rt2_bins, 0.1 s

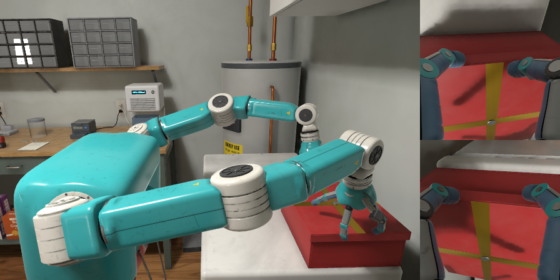R 658 -99 131, 17 22 -96, -73 69 3, 126, tips 0 -50 121, 53 0 123, 0 98 106, -99 0 106. L 659 160 133, 17 -16 -97, 69 73 0, 117, tips 0 33 116, 44 0 123, 0 -98 106, -98 0 106. Base. Camera 317 -703 529, -1 96 -29, 100 1 -2

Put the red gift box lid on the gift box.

0 131 129 130 127 123 127 0 128 128 128 128 128 128 128 128 128 128 128 128 130 126 131 127 122 128 17 128 128 128 128 128 128 128 128 128 128 128 128 128 128 128
